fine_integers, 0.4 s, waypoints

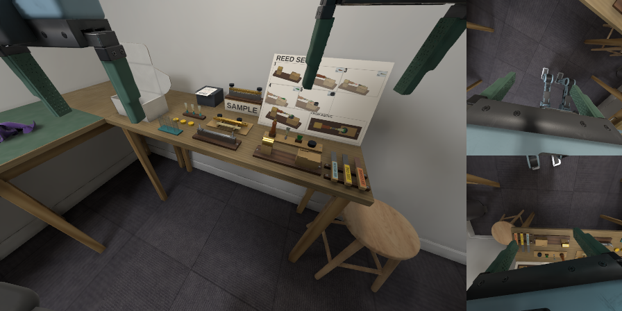R 485 -114 320, 0 0 -100, 0 100 0, 110. L 409 232 289, 0 0 -100, 0 -100 0, 110. Base. Camera 241 13 383, 74 12 -67, 16 -99 0
48488,-11427,31993,9,31406,27,11000,40948,23152,28921,-31406,-4,-18,11000,0,0,0

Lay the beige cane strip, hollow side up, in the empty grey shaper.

48568,-11340,31967,9,31413,13,11000,41017,23232,28877,-31416,-2,1,11000,2730,3327,-254
